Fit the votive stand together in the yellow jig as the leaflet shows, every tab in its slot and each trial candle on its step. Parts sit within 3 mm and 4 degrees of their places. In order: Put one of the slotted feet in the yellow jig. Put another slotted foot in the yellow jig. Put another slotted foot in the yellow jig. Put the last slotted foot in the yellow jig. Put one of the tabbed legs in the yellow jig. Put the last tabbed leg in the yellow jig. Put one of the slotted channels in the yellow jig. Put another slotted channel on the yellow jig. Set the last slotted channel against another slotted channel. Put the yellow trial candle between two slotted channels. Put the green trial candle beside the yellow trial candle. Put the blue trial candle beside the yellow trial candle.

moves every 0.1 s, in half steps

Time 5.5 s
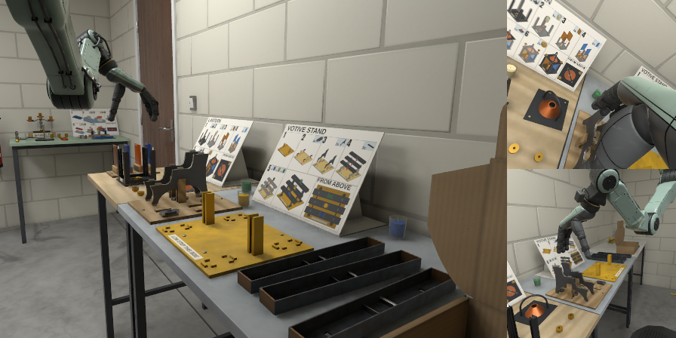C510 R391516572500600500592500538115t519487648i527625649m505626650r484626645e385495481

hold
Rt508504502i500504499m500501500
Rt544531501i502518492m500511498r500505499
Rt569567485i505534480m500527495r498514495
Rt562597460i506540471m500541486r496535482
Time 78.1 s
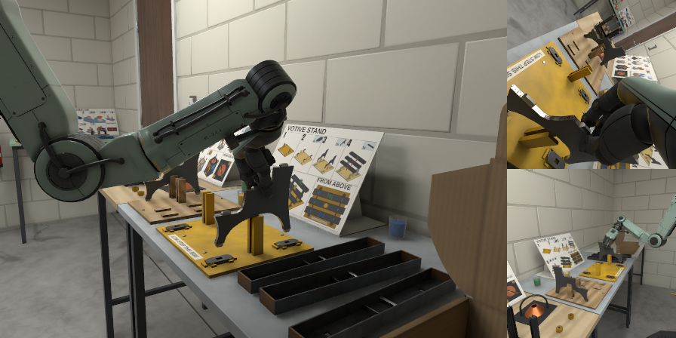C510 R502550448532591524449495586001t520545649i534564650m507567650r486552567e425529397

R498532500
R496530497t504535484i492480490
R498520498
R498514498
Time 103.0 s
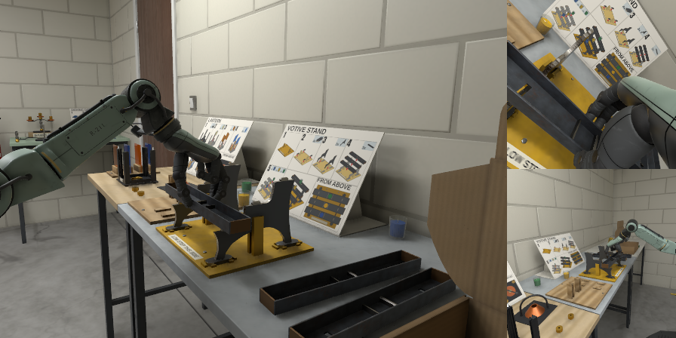C510 R466558461512598484584499554044t520525649i531588650m509589650r487551567e384539392

hold
R498500498498500498500
R496504497
R496508497498500498500
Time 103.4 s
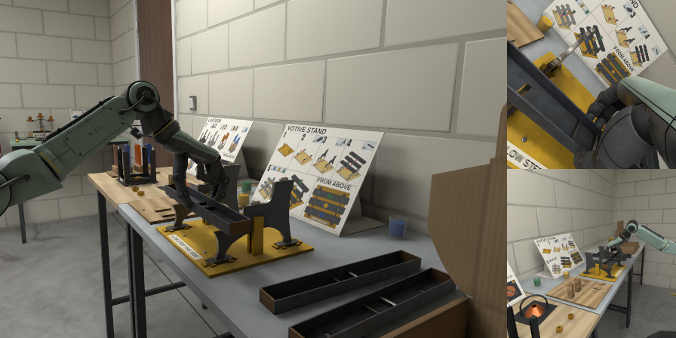C510 R466559461513598483584499554044t520525649i531588650m509589650r487551567e384539392

R498508500
R498510500
R498508500
R498502500
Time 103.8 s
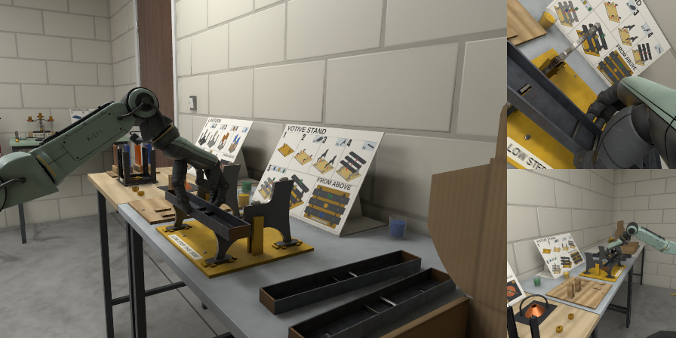C510 R465563461513598482584498554044t520525649i531588650m509589650r487551567e382539390

hold
R500498500
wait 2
R500502500t501516497i499492499m499492498
R500500500t500499500i500499500m500499500
Ri500501500m500501500
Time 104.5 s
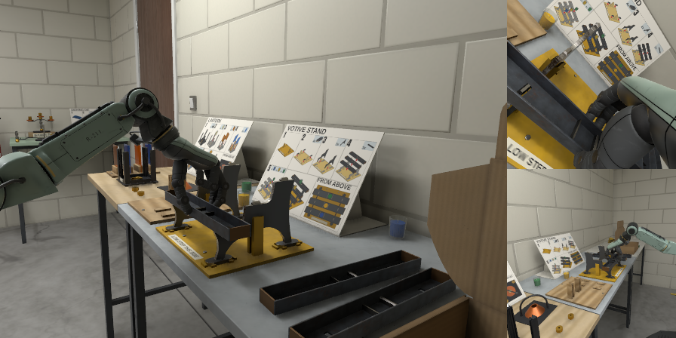C510 R465562461513598482584498554046t520524649i531589650m509589650r487551567e383539391

R500494500
R498478498500502500500t500501500i500501500m500501500
R501458496500504500500t500499500i500501500m500501500
R511436489502514502500t500495500i500505500m500505500r500500501
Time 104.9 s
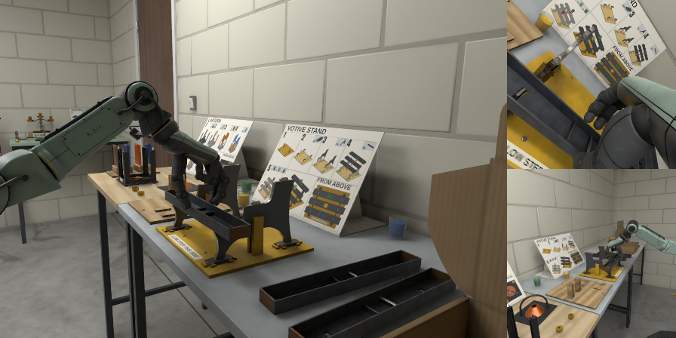C510 R465558460513598482585498552049t520522649i531590650m509591651r487551567e384539392

R527424479502524502500t500492500i500508500m500507500r500498506
R548438460504530503500i499506500r500497508
R564464444504532503500r500497508
R571486435504534503500r500500506
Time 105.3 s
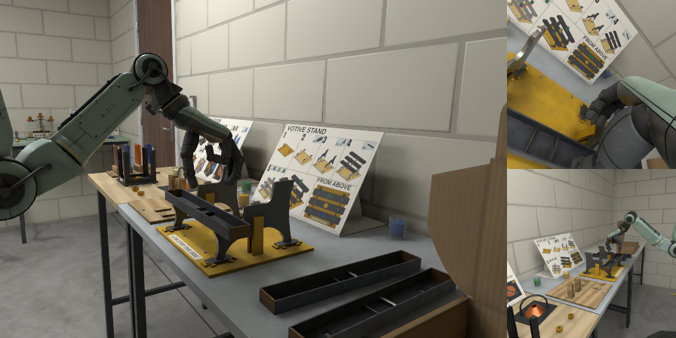C510 R475545452508598484594498533063t520515649i531597650m509597651r487548575e392538399

R571502435504536503500r500500504
R571514437504536501500m499500499r500501503
R569520438504534499500r500500502
R566520440502534498500
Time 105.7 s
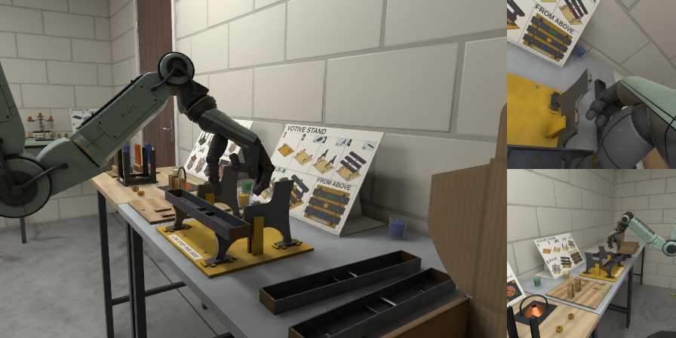C510 R490547438502599486600499507063t520515649i531597650m508597650r487548579e398537400

R564520442502534498500
R564522444504534499500
R564524444504536499500
R566524446504536497500
